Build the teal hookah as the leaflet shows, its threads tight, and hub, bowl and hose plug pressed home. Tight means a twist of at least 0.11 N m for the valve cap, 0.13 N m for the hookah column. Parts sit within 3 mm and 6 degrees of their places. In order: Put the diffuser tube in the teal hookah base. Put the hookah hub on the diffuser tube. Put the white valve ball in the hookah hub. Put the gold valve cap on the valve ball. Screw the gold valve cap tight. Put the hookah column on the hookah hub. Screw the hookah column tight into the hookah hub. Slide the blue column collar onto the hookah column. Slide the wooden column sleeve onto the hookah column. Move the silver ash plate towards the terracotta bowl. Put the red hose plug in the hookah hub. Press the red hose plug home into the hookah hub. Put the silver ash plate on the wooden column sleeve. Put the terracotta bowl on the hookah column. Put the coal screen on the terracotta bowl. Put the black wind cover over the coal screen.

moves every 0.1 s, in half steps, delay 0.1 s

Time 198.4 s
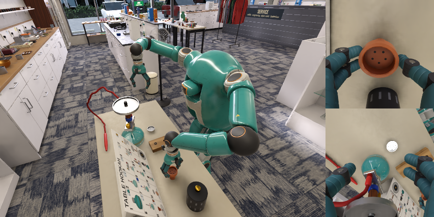C536 R456622487500600500597500478073t500454646i512544647m488545647e464572560 L504692375500600500583500556049t500533645i512467646m488466646e558598337

hold
hold
L500478502
L496456504
L485434513
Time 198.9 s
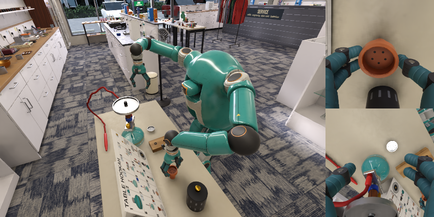C536 R456622487500600500597500478073t500454646i512544647m488545647e464572560 L504688375500600500583500556049t500532645i512467646m488466646e558596337

L473422523500498500500
L463412532500496500500
L460412538500496500500
L456412542500494500500e456462518
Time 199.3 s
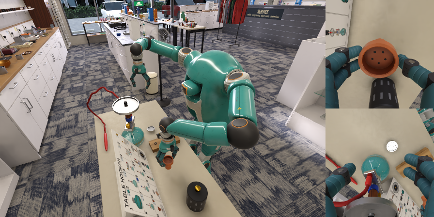C536 R456622487500600500597500478073t500454646i512544647m488545647e464572560 L497670381500600499582501557049t500532645i512467646m488466646e553589338

L453414543500494500500
L453416545500494498500
L453416547500492500500
L453418549500492500500
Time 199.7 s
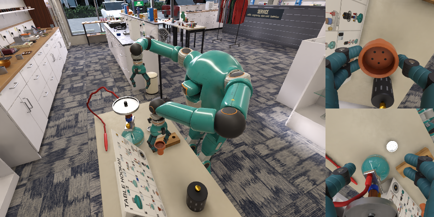C536 R456622487500600500597500478073t500454646i512544647m488545647e464572560 L487652390500600499579500561049t500532645i512467646m488466646e543581344

L453420549502492500500
L451422551502490500500
L450422553500490500500
L450424557500490500500e448458553
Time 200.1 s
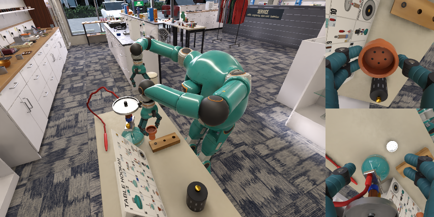C536 R456622487500600500597500478073t500454646i512544647m488545647e464572560 L476635401500600500575500567049t500532645i512467646m488466646e532575352

L450428557500488500500
L448428559500486500500
L448432561500488500500
L447434563500488500500
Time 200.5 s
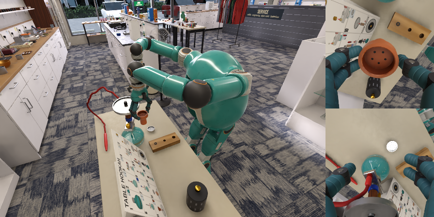C536 R456622487500600500597500478073t500454646i512544647m488545647e464572560 L465620414501600500568500573049t500532645i512467646m488466646e520567366

L447438565500486502500
L447442569500484502500
L445448571500484500500
L445458571500484500500
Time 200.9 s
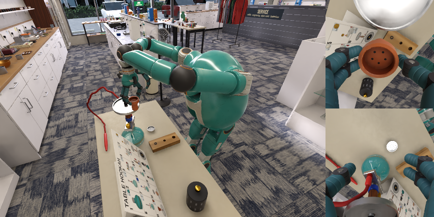C536 R456622487500600500597500478073t500454646i512544647m488545647e464572560 L453607428501600499560500580049t500532645i512467646m488466646e511561385

L447468569500484500500
L458484554500486502500
L470500537500490502500
L482504516
